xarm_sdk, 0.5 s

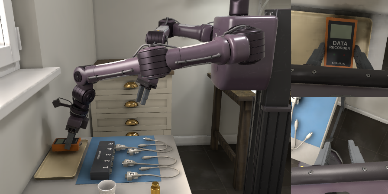R 446 -38 140, 29 19 -94, 54 -84 0, 37. L 704 185 38, 34 5 -94, 13 -99 0, 59. Base. Camera 315 1088 505, 9 -95 -29, -100 -9 -1
right.set_servo_cartesian([445.8, -37.8, 140.1, 180.0, -20.2, 33.0])
right.set_gripper_position(286)
left.set_servo_cartesian([704.1, 184.8, 38.1, 180.0, -19.9, 7.7])
left.set_gripper_position(459)
base.move(0.0, 0.0, 0.0)

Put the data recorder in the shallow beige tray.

right.set_servo_cartesian([445.4, -37.7, 140.2, 180.0, -20.2, 33.0])
left.set_servo_cartesian([703.3, 184.4, 27.5, 179.9, -20.0, 7.7])
left.set_gripper_position(382)
base.move(-0.1, 0.1, 0.0)
